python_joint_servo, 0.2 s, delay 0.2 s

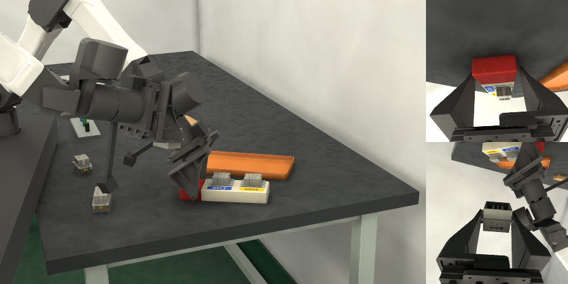R joints 17 -9 143 -24 68 -9, 428 -128 189, 72 61 -32, -65 76 -2, 50. L joints 34 41 95 10 100 14, 487 29 17, 55 -17 -82, 30 95 0, 75. Camera 388 -1204 559, 10 94 -34, 99 -12 -3
right.servo_j([0.297, -0.149, 2.501, -0.427, 1.187, -0.162])
right.gripper.move(0.050)
left.servo_j([0.602, 0.716, 1.661, 0.179, 1.743, 0.247])
left.gripper.move(0.075)

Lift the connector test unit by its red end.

right.gripper.move(0.040)
left.servo_j([0.601, 0.730, 1.657, 0.154, 1.742, 0.247])
